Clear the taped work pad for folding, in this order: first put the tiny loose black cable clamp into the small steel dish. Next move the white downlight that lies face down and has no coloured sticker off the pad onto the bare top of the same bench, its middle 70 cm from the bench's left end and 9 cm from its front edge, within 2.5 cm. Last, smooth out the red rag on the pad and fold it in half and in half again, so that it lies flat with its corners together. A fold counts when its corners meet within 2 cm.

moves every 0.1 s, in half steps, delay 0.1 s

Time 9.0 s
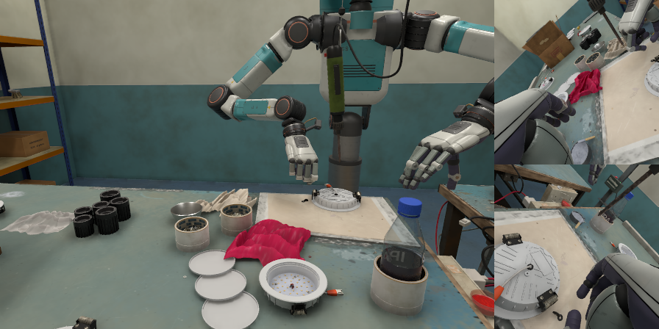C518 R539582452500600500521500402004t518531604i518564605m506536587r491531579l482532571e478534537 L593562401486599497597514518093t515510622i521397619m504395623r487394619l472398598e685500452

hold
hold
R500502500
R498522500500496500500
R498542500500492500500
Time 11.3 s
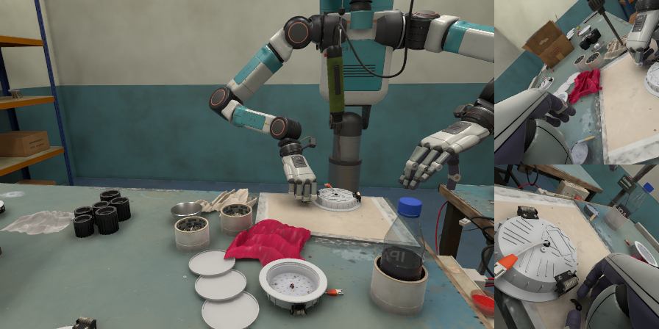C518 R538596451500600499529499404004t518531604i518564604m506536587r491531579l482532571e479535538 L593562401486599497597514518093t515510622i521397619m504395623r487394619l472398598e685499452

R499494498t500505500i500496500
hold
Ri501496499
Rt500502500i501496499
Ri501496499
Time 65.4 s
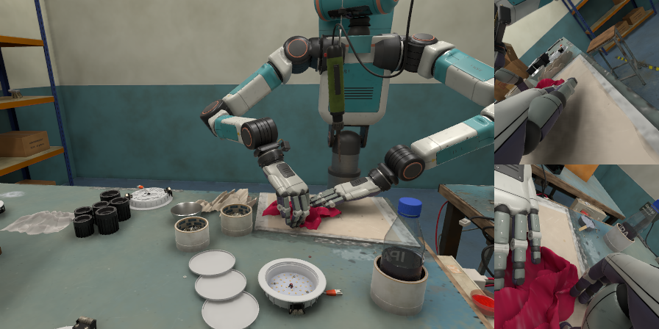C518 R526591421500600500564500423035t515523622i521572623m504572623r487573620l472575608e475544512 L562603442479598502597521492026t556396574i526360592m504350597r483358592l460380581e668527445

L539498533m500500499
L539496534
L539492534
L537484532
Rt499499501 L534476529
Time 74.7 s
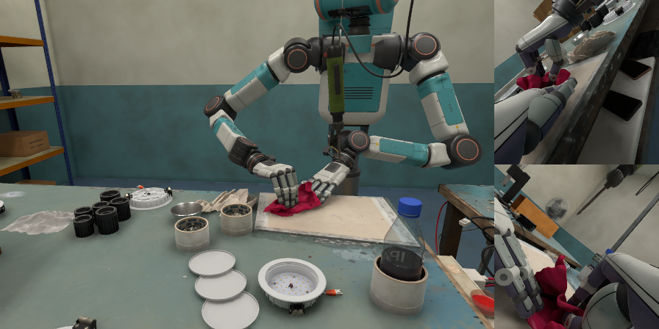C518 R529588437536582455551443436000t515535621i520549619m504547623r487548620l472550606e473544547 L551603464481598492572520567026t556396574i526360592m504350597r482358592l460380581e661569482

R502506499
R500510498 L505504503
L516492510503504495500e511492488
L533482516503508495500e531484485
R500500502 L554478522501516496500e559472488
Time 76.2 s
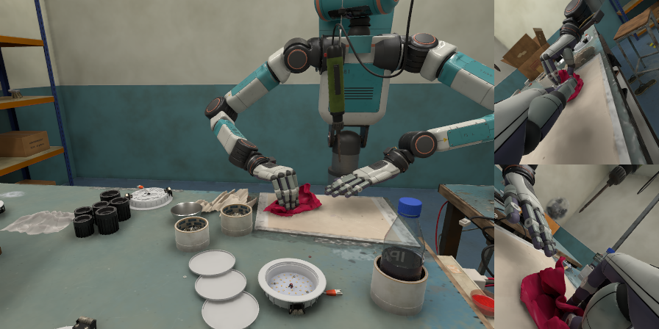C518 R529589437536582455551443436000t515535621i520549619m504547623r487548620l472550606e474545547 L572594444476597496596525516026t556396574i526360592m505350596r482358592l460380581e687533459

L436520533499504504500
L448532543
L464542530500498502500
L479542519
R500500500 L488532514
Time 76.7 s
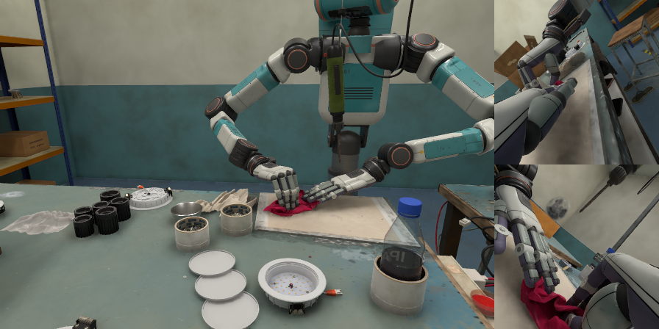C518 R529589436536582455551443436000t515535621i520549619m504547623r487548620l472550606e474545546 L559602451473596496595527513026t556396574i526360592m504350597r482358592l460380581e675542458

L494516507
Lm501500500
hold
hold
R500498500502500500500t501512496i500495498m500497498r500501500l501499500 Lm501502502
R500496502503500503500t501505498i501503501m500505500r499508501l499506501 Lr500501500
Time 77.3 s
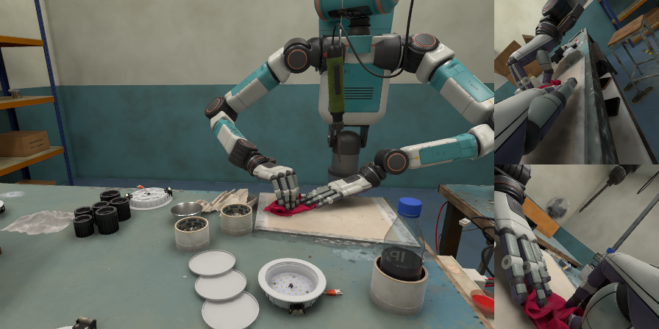C518 R529589436536582455551443436000t515535621i520549619m504547623r487548620l472550606e474545546 L558605452472596496595528513027t556396574i526360592m504349595r482357591l460380581e673546460

R500492502505500505500t500494500i501516503m500518501r499517501l499517502 Lm502503502
R500490502507498506500t500487501i500521504m500522501r500523499l501519502 Lm502503503r500502502
R500488502509498506500t499486502i500519503m500517500l500516501 Lr500502502
R497486505510500509500i500510501m500510499r501509499l500510500 Lm501503504
R491480510512500511500l500506499e461422466
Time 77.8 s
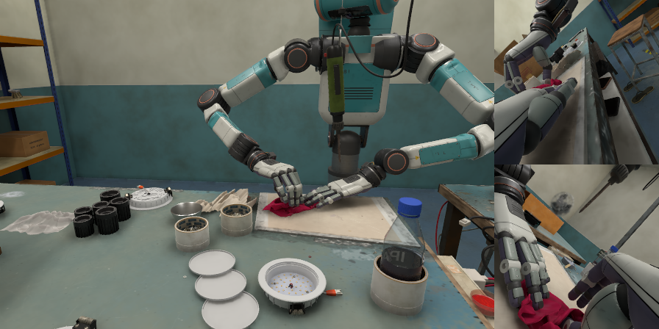C518 R529587437532587461554450433030t515525622i521571623m504569623r487571619l472571608e464530539 L558605452472596496595528513026t556396574i526360592m505350595r482359592l460380581e674546460

R491474512516500510500e476444482 Lm501503504r500501502
R490472508522508512500l501501500 Lm501503504r500501502
R484470500523518514500 Lr500501501
R479474493522526512500 Lm501504505
R480478489518530509500
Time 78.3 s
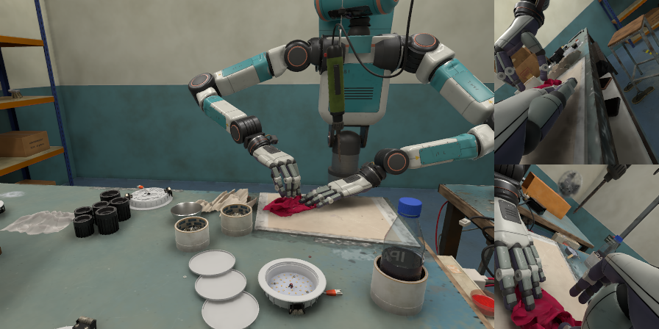C518 R525581439520594474554467423035t515522622i521573623m504572623r487573620l472575608e461523537 L558605452472596496595528513026t556396574i526360592m505350596r483359593l460380581e674546460

R481480485517532506500 Lr500500501
R481482485517532506500
R481484485517532506500
R481484485517532506500 Lr500500499
R483484485516530508500 Lm500504505r500499498
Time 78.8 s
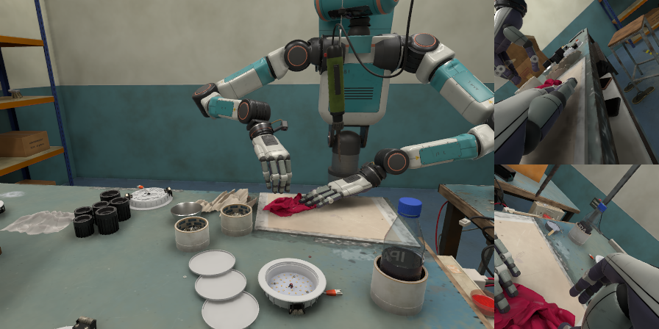C518 R519576436508599487530485406035t515522622i521573623m504572623r487573620l472575608e465532535 L558605451472596496595528513026t556396574i526360592m505350596r483359594l460380581e674546460

R484484488515528508500 Lr500500499
R486488488513524505500
R491490487512520503500
R496494493
R499498498501502502500 Lm500505505
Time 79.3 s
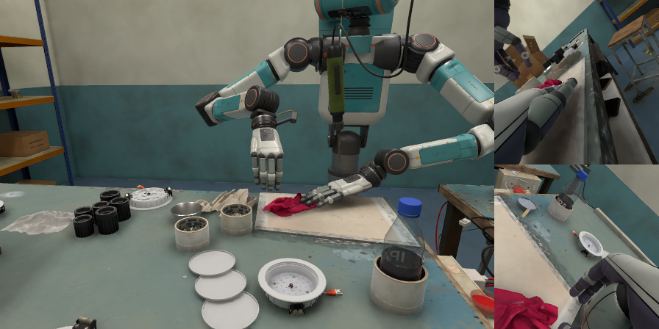C518 R515573433501600499506499400035t515522622i521573623m504572623r487573620l472575608e469539526 L558605452472596496595529513026t556396574i526360592m505350597r483359592l460380581e674546460

hold
R500498500500500500500 Lm499505505
R500500502
R501502502502494500500
R504506499506488501500
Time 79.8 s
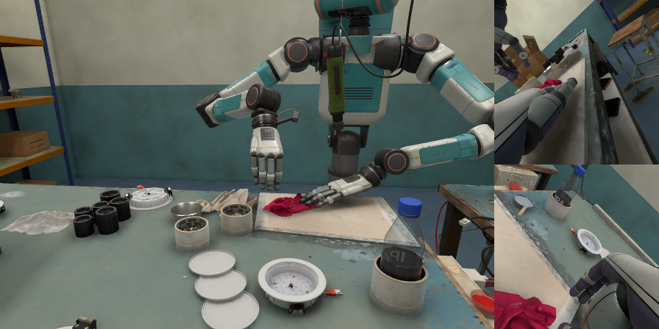C518 R515573433500600500505500400035t515522622i521573623m504572623r487573620l472575608e469539525 L558605452472596496595528513026t556396574i526360592m505350596r483359592l460380581e674546460

R507508496510482502500
R511512497514476503500
R511512497516474504500 Lm499505506
R511514497516474504500
R513516497514472503500
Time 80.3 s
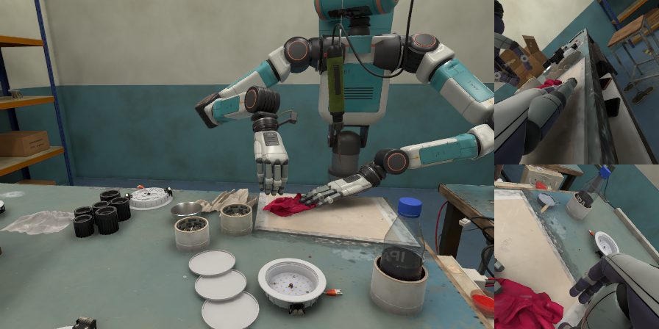C518 R517575432496599510523511403035t515522622i521573623m504572623r487573620l472575608e469539520 L558605452472596496595528513026t556396574i526360592m504350596r483359592l460380581e674546460

R511520497514472503500
R509528498514476503500
R508534500512482503500 L500504500500500498500
R504538501506490501500
R497540503 L502502499
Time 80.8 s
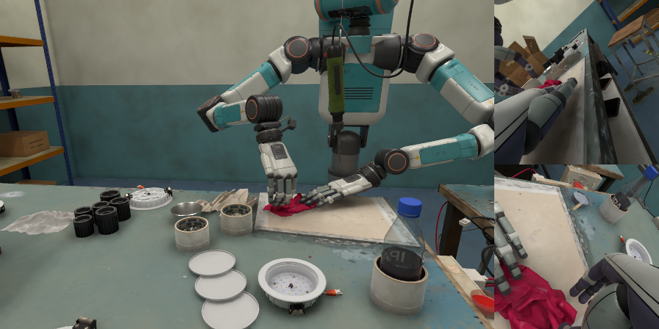C518 R520583432489597522545524414035t515522622i521573623m504572623r487573620l472575608e473542512 L558605452471596496595529513026t556396574i526360592m504350597r483359592l460380581e674546460

R488524514 L502502500
R482506522
R482498524
R482498524
R482502524 Lm500505506
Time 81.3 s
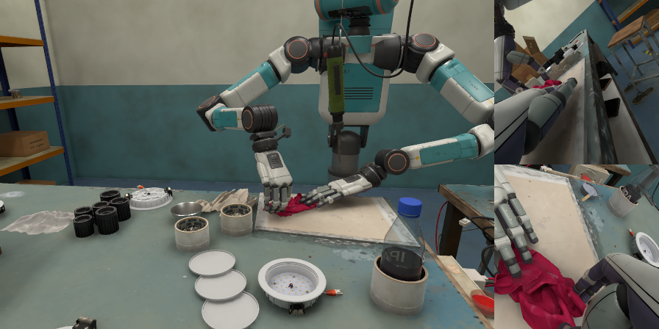C518 R516588436489597522545524414035t515522622i521573623m504572623r487573620l472575608e470540517 L558605452471596496595529512026t556396574i526360592m504350597r483359592l460380581e674546460

R482506522
R485508519
R487510517
R491506510
R497498503
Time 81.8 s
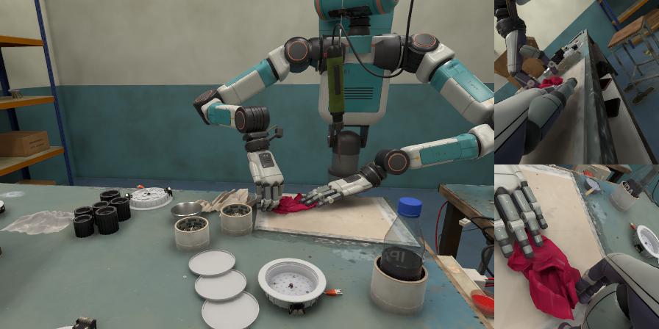C518 R512589441489597522545524414035t515522622i521573623m504572623r487573620l472575608e467536524 L558605452471596496595529512026t556396574i526360592m504350597r483359592l460380581e674546460

R500484500496506499500 Lm501505505
R503466497490512498500
R504458493488520497500 L500502500
R505460487487528495500
R505466481486532497500 Lm500504505
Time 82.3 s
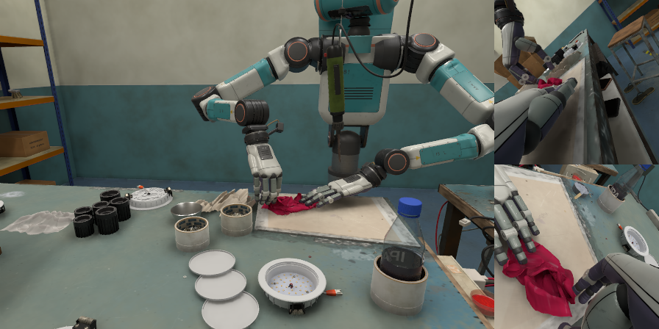C518 R512583441492598517538518409035t515522622i521573623m504572623r487573620l472575608e465533526 L558605452471596496595529513026t556396574i526360592m504351597r483359592l460380581e674546460

R503472478488534499500 Lm500504505
R506476477488534497500
R506480477488534497500
R505480479490532500500
R503482480492528500500
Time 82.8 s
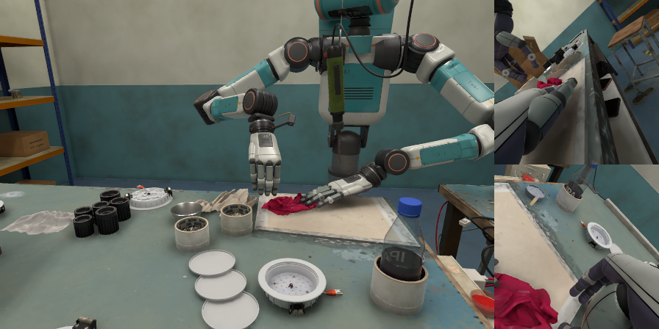C518 R513576435499600506507506400035t515522622i521573623m504572623r487573620l472575608e468538525 L558605452471596496595529512026t556396574i526360592m504350597r483359592l460380581e674546460

R504486483492522500500
R505488487494518499500
R504492493496510499500
hold
hold
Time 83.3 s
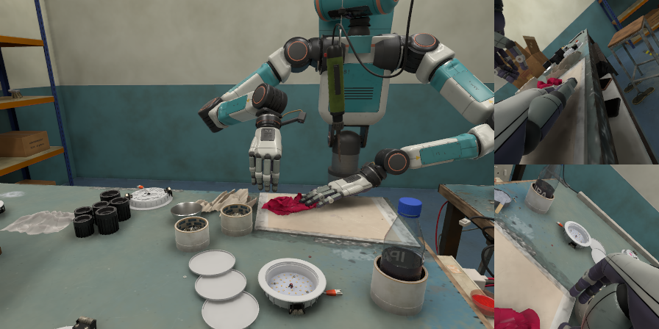C518 R514572430500600500487500401035t515522622i521573623m504572623r487573620l472575608e472543522 L558605452471596496595529513026t556396574i526360592m505350597r483359592l460380581e674546460

hold
R498500501
L500500500
R500500502 L502482492501504496500
L504466484501512494500m499504504e494440451
L496468474501522496500m499501500e473406425
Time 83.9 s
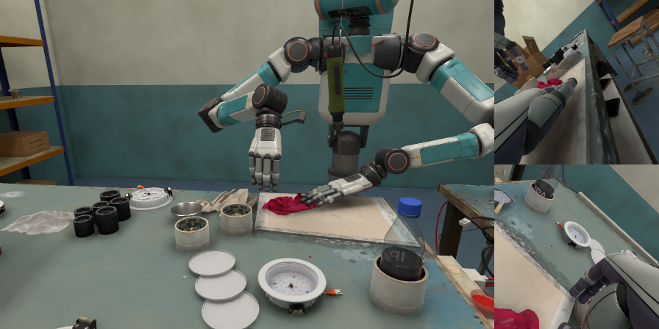C518 R514573430500600500487500401035t515522622i521573623m504572623r487573620l472575608e471543522 L558603451472596497595528512025t556396574i526360592m505352600r483359592l460380581e674544458

L484478471502530499500m500497496e442378409
L480486474504530501500m500496496
L483494463498520500500e382340421
L491496454496516499500e367350448
L494494459498524500500e368382475
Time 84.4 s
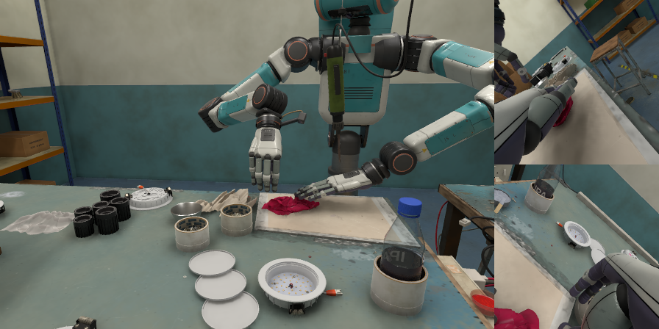C518 R514573430500600500487500401035t515522622i521573623m504572623r487573620l472575608e471543522 L555598444473596503596527489026t556396574i526360592m504350597r483359592l460380581e655510436

L489492460502532499500e394432494
L484492459502534499500e427478502
L484496459500534498500e450508504
L484496459500534498500e453516507
L481496462500534498500e451528508
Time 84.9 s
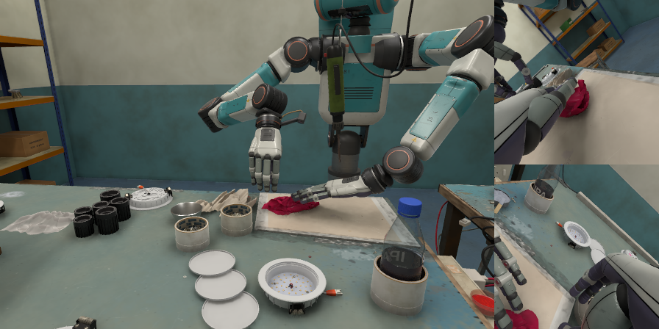C518 R514573430500600500487500401035t515522622i521573623m504572623r487573620l472575608e471543522 L551596431475596510589527463026t556396574i526360592m504350597r483359592l460380581e630494434

L473498467500534500500e448544510
L465506477501532502500e442558516
L454514493501532502500e438574526
L447518505501530502500e434588535
L454524519501520502500e446574534
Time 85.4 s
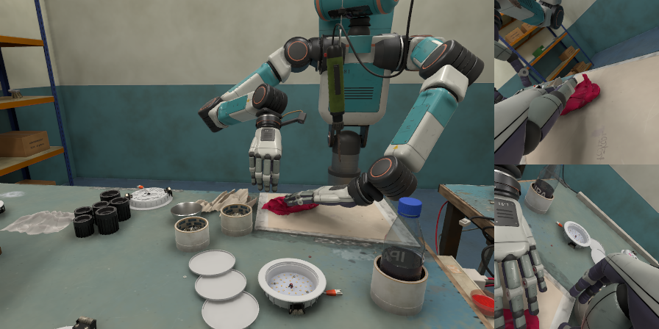C518 R514573430500600500487500401035t515522622i521573623m504572623r487573620l472575608e471543522 L543598425479596518572528436026t556396574i526360592m504350597r483359592l460380581e615508438

L462528528501510502500e466558531
L475530525e482544522
L488528516e492534516
L494518507e496520509
Le499508504
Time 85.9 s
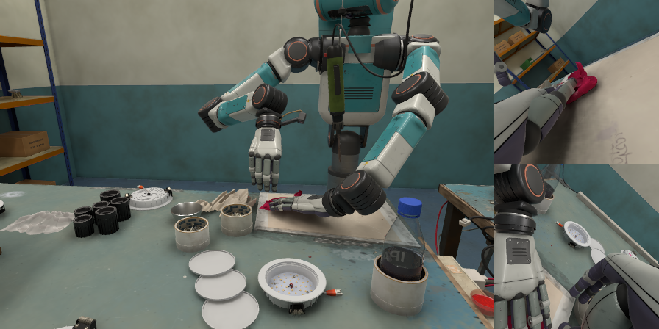C518 R514572430500600500487500401035t515522622i521573623m504572623r487573620l472575608e471543522 L534605431480595522565530430027t556396574i527359592m504349596r483359592l460380581e605525446

Lm500502502
L500502500
L502498499497496497500m500503503r499501502
L505492497495490495500i501501500
L507492496497482497500e547472470
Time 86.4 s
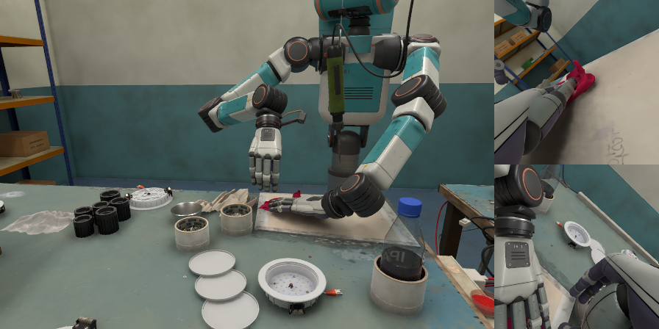C518 R514573430500600500487500401035t515522622i521573623m504572623r487573620l472575608e471543522 L534605431479595522565530431027t556396574i527359592m504349595r483358592l460380581e606524446

L509494496499476498500m500502503e560482474
L511496499499472498500e565488477
L513496499498470500500i499500501e565490479
L512498501500472500500e559496486
R500498502 L510498502500472500500
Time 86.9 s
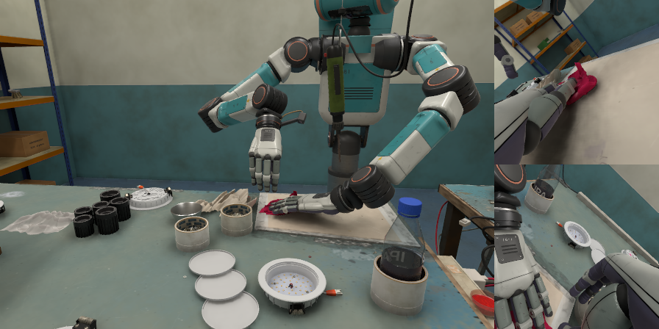C518 R514573430500600500487500401035t515522622i521573623m504572623r487573620l472575608e471543522 L536604430477596515580527447026t556396574i527360592m505350597r482359593l460380581e622519439

L510500502500470500500r500500499
L512500501500470500500
L512498503500472500500m499501501
L509498504500472500500
L507500506500472500500m499500500r501500501
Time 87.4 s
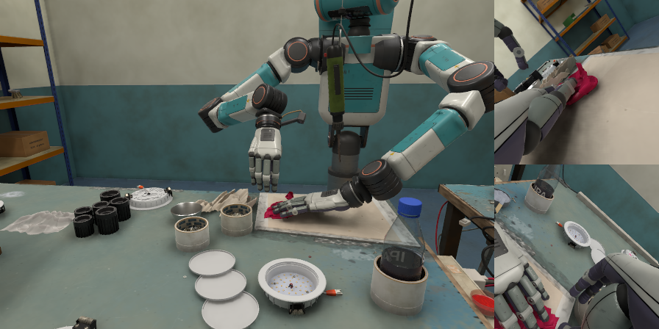C518 R514573430500600500487500401035t515522622i521573623m504572623r487573620l472575608e471543522 L539604430474596509592527471025t556396574i526360593m505351598r482359592l460380581e634517436

L508500508500472500500m500499499
L508500510500472500500
L506500508500472500500
L504500507500472500500
L506500508500474500500
